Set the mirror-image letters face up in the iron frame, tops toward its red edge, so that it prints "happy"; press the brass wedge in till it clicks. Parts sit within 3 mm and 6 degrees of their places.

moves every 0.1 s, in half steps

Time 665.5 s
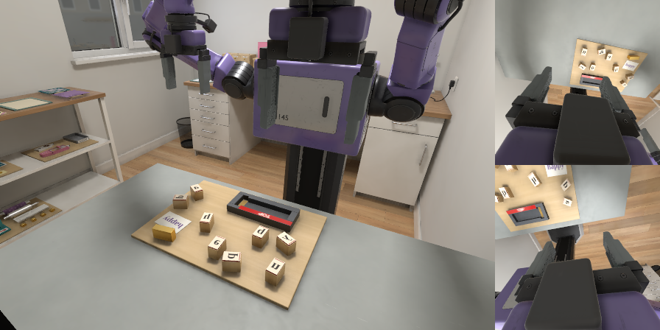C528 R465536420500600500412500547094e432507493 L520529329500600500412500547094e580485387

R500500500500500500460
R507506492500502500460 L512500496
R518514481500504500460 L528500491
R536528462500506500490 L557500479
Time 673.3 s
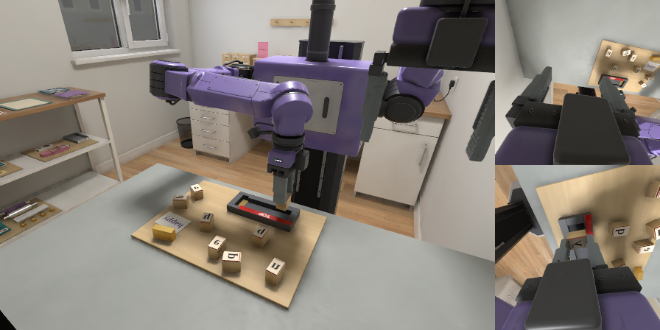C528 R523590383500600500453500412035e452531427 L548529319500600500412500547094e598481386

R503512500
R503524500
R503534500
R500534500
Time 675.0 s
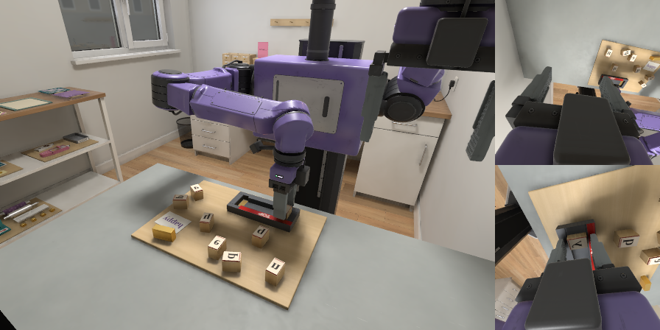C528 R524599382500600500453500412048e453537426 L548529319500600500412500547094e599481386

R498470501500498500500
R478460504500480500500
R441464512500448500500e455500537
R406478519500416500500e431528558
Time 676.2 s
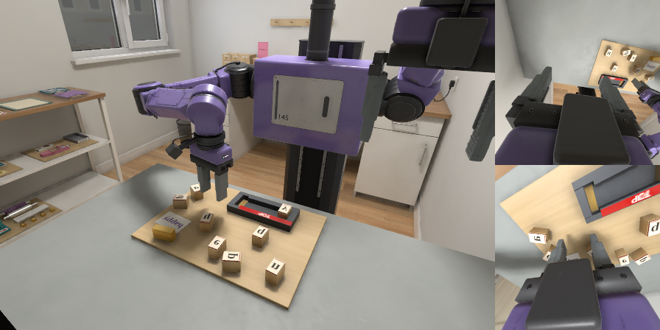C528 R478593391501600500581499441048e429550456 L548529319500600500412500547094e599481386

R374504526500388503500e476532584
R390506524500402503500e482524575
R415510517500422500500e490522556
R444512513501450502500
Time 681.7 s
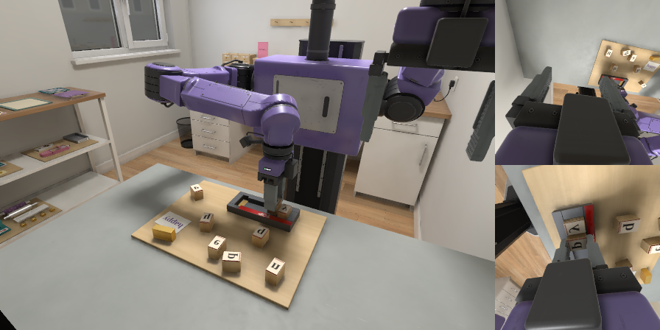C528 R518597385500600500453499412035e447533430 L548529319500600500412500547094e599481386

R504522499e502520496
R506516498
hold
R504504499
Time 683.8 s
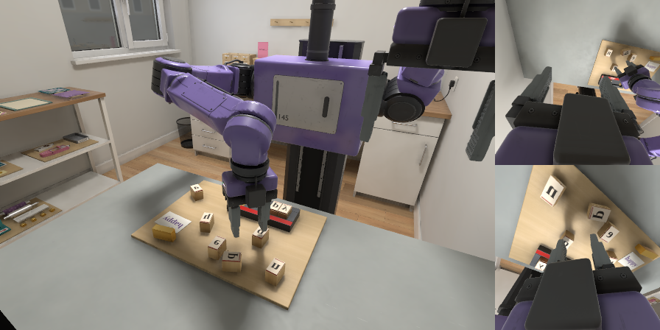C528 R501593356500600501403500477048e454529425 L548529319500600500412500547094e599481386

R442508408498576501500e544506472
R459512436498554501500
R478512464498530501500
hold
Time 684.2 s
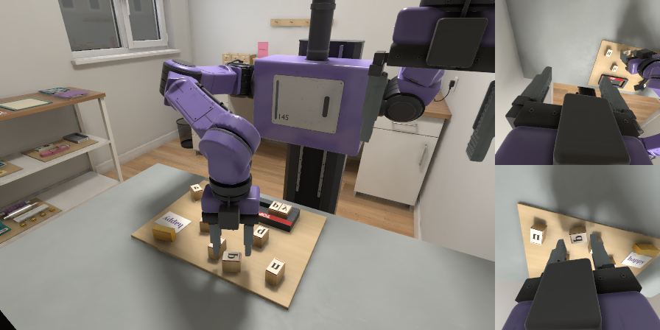C528 R495595345500600501400500507048e461531421 L548529319500600500412500547094e599481386

hold
hold
hold
R500512500
R500524500
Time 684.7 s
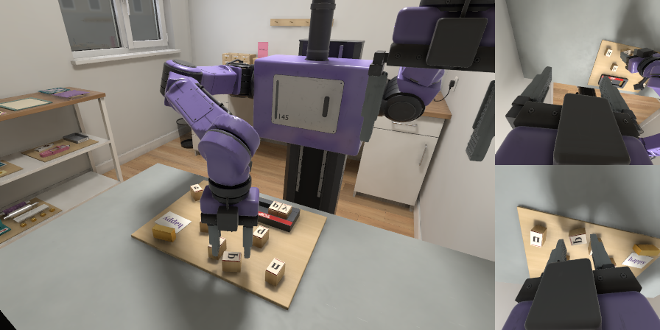C528 R494595345500600500400500508048e461531421 L548529319500600500412500547094e599481386

R500536500
R499536498
R499526498
hold
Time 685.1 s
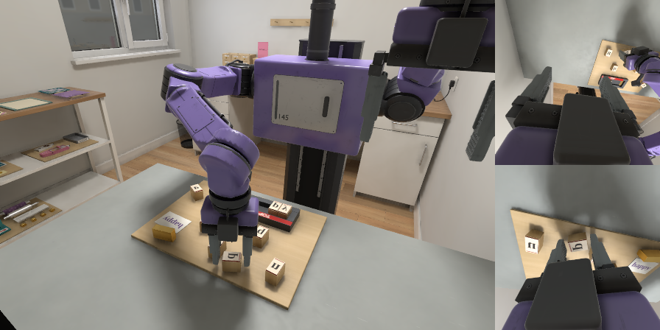C528 R494601345500600500400500508048e461533420 L548529319500600500412500547094e599481386

hold
hold
hold
R501500502500500500460
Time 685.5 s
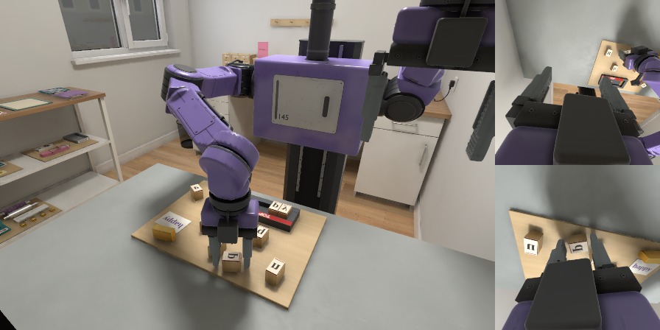C528 R494601345500600500400500508043e461533420 L548529319500600500412500547094e599481386

R501500502500500500460
R501500502500500500465
hold
R500490500
R500474500
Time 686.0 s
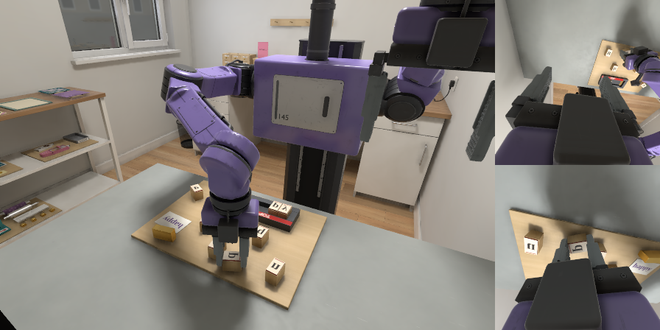C528 R494601345500600500400500508035e461533421 L548529319500600500412500547094e599481386

R501448504500496500500e493482508
R507422515500488500500
R518422539500470500500
R530446573500446500500
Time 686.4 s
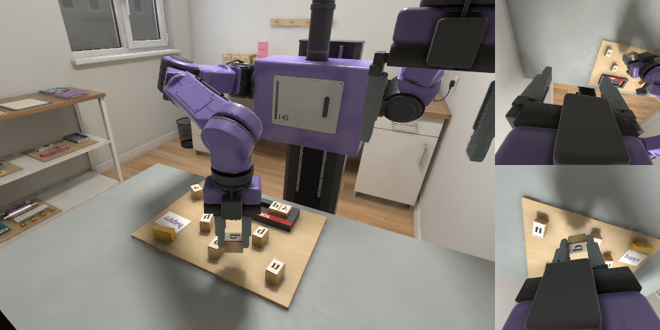C528 R496590348500600500400500498035e459529422 L548529319500600500412500547094e599481386

R541476600500426500500e443486541
R548494615502414499500e442500542
R551502620503410500500e448512537
R552504621503408500500
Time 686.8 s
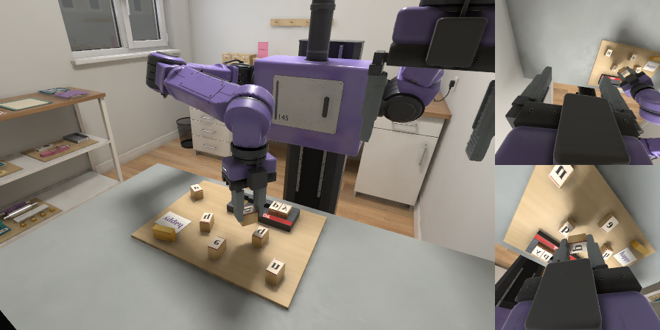C528 R503588366500600499412499453035e450527429 L548529319500600500412500547094e599481386

R552504621503410500500
R550504618503410500500e468514527
R543508603502422499500e476516521
R533514576502442499500e484520512
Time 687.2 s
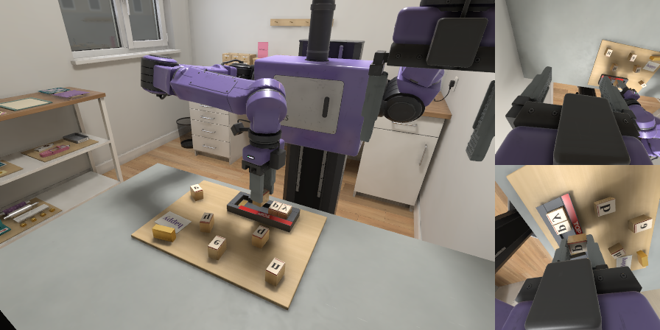C528 R511589384500600499443499418035e444529434 L548529319500600500412500547094e599481386

R519516548502464499500e491520504
Re497514500
R504506509
hold
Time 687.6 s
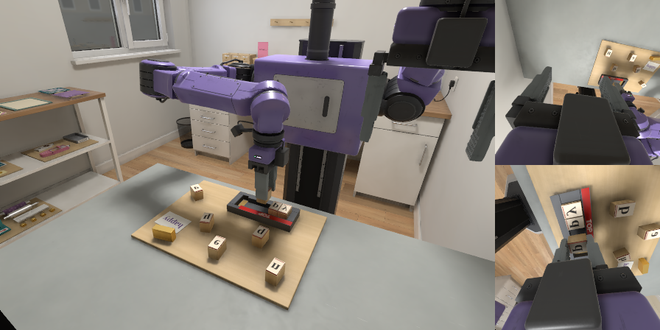C528 R513591388500600500453500412035e443531435 L548529319500600500412500547094e599481386

hold
hold
R498512501
R498522501
R498530501
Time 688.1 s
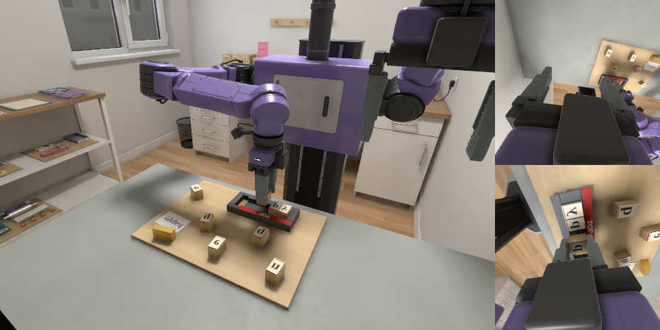C528 R513593388500600500453500412035e443532435 L548529319500600500412500547094e599481386

R498532501
R500530500
R500526500
R500522500
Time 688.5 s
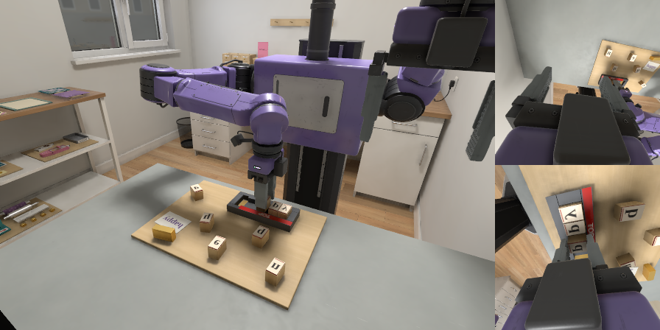C528 R513597388500600500453500412035e443534434 L548529319500600500412500547094e599481386

R501522502
R501516502
hold
hold
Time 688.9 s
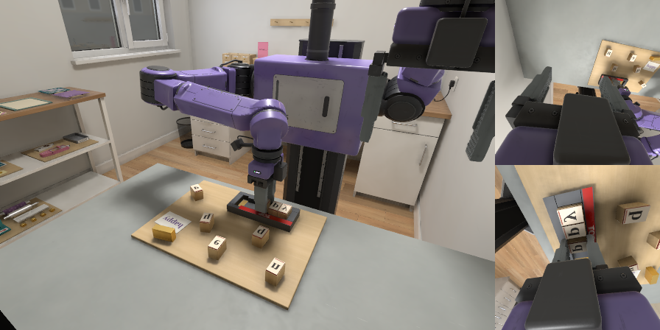C528 R513600388500600500453500412035e443536434 L548529319500600500412500547094e599481386

hold
R500500503500500500513
hold
hold
hold
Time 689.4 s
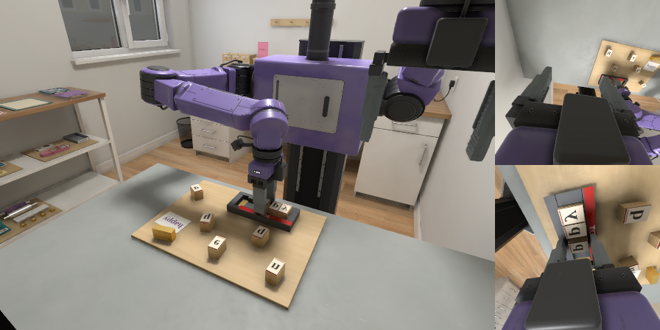C528 R513600389500600500453500412048e443536434 L548529319500600500412500547094e599481386

R500496500
R500478500e501492502
R496460501500506500500e498480504 Le500502500
R473456511500536500500e484466525
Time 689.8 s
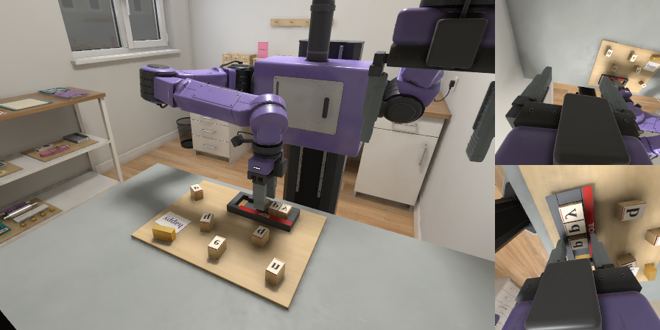C528 R512596389500600500451500413048e443535435 L548529319500600500412500547094e598482386

R449464522500570500500e467460546
R427480533500598500500e457462563
R417490536502612499500e455466572
R415498537502616499500e457468578
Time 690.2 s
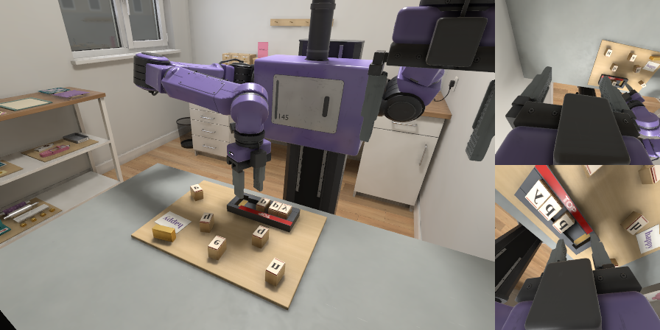C528 R501593393500600499414500450048e436528443 L548529319500600500412500547094e599481386

R415502537502618499500e461474580
R415502537501618502500e463476584
R414500538501618502500e467480586
R414500538501618502500e472484585
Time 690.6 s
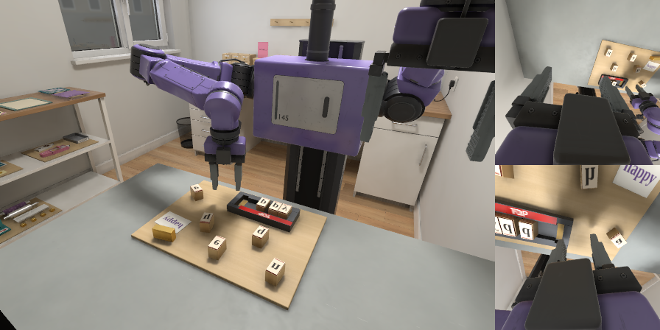C528 R487593399500600500401500514048e430524457 L548529319500600500412500547094e599481386

R414502538500618500500e476490587
R415502537500618500500e480494583
R418504535500614500500e484500581
R433506528502594499500e489504564
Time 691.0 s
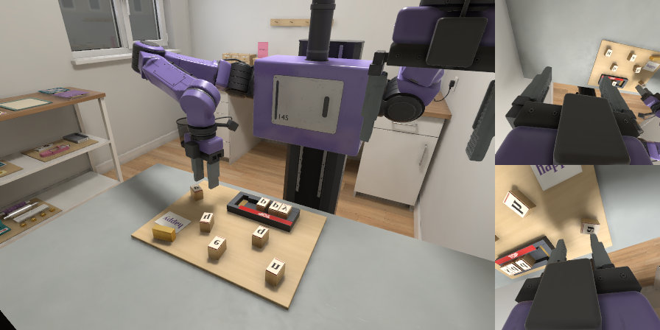C528 R473593405500600499431501572048e426523472 L548529319500600500412500547094e599481386

R451512522503568500500e491508544
R473510513503538500500
R486506505501518502500
hold
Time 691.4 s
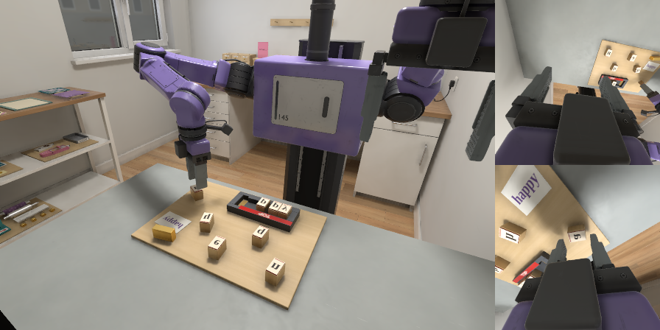C528 R468595407500600500449500586048e425524477 L548529319500600500412500547094e599481386

hold
hold
R500512500
R500524500
R500536500
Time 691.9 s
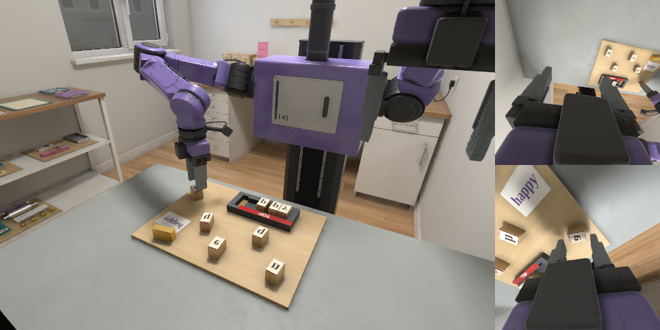C528 R468596407500600500449500586048e425525477 L548529319500600500412500547094e599481386

R501536502
R501526502
hold
R500504500
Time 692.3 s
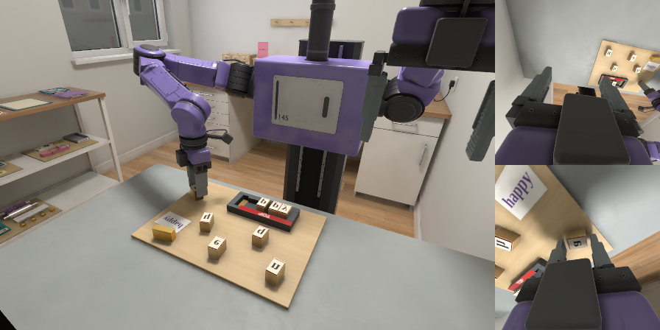C528 R468601407500600500449500586048e424526476 L548529319500600500412500547094e599481386

hold
hold
R500500500500500500460
R500500500500500500460
R500500500500500500460
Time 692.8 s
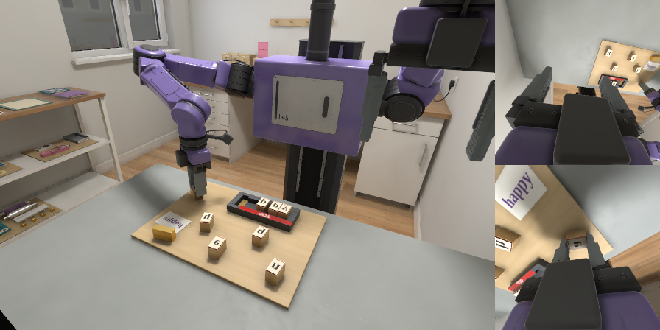C528 R468601407500600500449500586035e424526476 L548529319500600500412500547094e599481386

R500500500500500500490
R500490500500500500490
R500472500500500500490
R504446499500492500500
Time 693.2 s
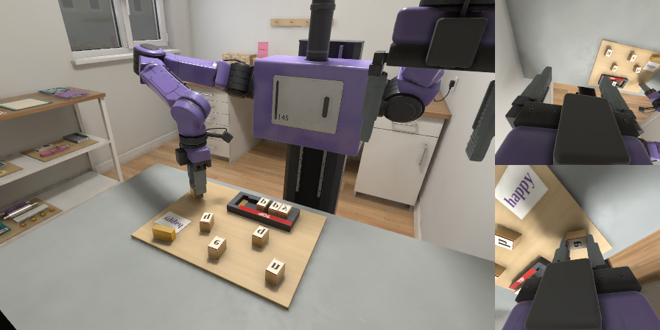C528 R468599407500600500449500586035e425526476 L548529319500600500412500547094e599481386

R514422495500476500500e505472504
R529424488500452500500e507474487
R547448482500426500500e509484463
R560476477500406500500e512494443
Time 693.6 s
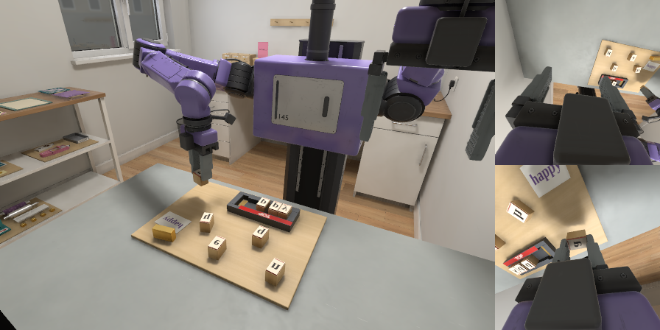C528 R473588405500600500427500568035e426522475 L548529319500600500412500547094e599481386

R565494473500394500500e513502435
R567500472500390500500e513506435
R568502473500390500500e515512433
R568502473500390500500e518514431
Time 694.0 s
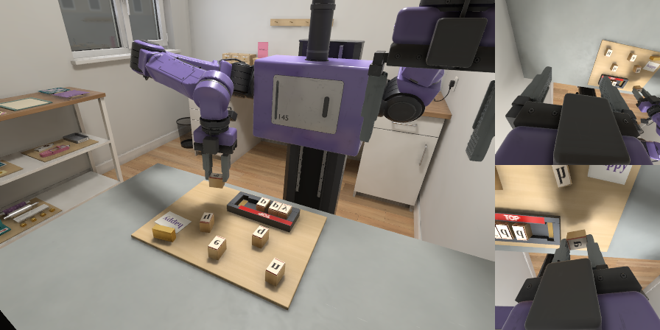C528 R484588401499600500401499513035e428522464 L548529319500600500412500547094e599481386

R568502473500390500500e521518431
R568502473500390497500e523522432
R568502473500388497500e526522435
R568502473499390498500e527524437
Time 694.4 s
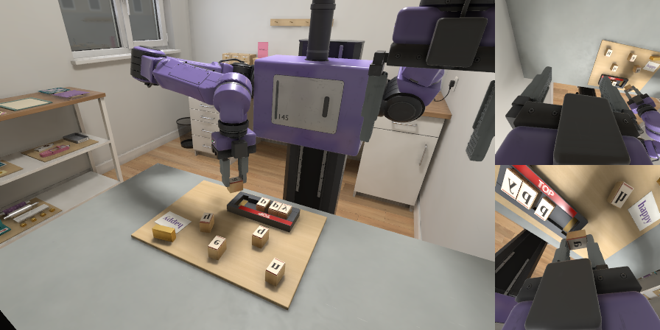C528 R495588397500600501412500452035e432525453 L548529319500600500412500547094e599481386

R568502473499392498500e530526437
R559506478500406500500e527530444
R544512482500426500500
R529514488500452500500
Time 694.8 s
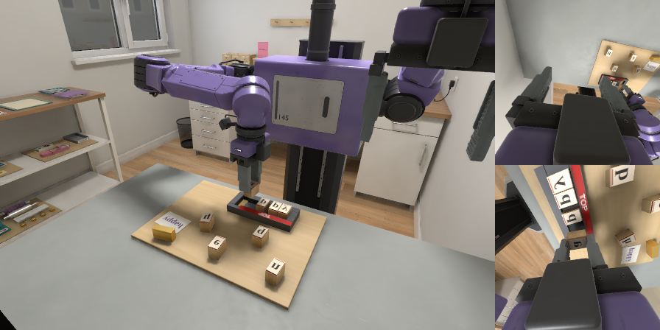C528 R504589393500600501447500415035e436529443 L548529319500600500412500547094e599481386

hold
R506506498
hold
hold
